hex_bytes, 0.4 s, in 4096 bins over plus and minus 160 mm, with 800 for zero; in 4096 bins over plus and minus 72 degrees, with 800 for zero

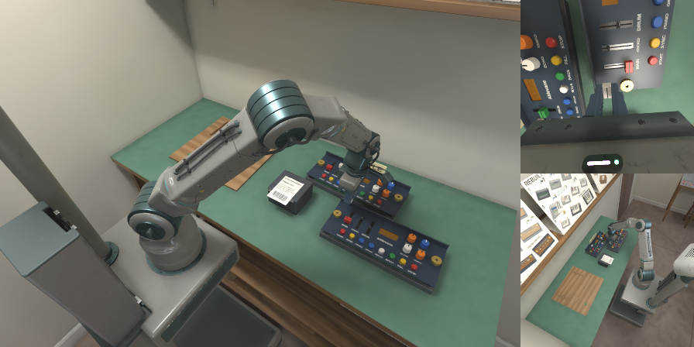R 237 717 617, -1 100 0, -60 0 -80, 12. Base. Camera 820, -4 69 72, 100 6 0

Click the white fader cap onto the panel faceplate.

A658448BB7FD7F97F0FFE800800800
